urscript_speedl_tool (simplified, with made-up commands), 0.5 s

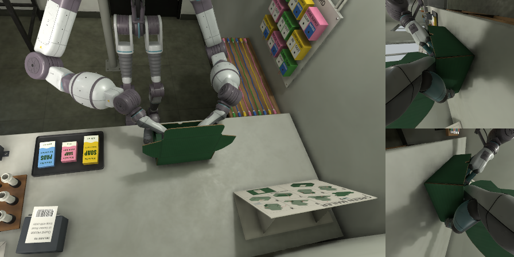R 1 954 415, 9 56 -82, 99 4 14, 5, tips 22 45 152, 30 70 154, 6 71 154. L 236 955 463, 23 56 -80, 97 -4 25, 5, tips 21 -47 153, 30 -72 155, 6 -72 155. Base. Camera 1005, 14 86 50, 99 -16 0

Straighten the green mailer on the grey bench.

right: speedl(in_tool([-0.002, 0.000, 0.002, 0.00, 0.00, 0.00]), a=5)
right: rq_move(235)
right: set_thumb([-0.002, -0.025, 0.008])
right: set_index([0.001, 0.021, 0.008])
right: set_middle([-0.001, 0.012, 0.005])
left: speedl(in_tool([0.000, 0.000, 0.000, 0.00, 0.00, 0.00]), a=5)
left: rq_move(236)
left: set_thumb([-0.002, 0.035, 0.010])
left: set_index([0.001, -0.025, 0.008])
left: set_middle([-0.001, -0.016, 0.004])
set_base([0.000, 0.000, 0.000])
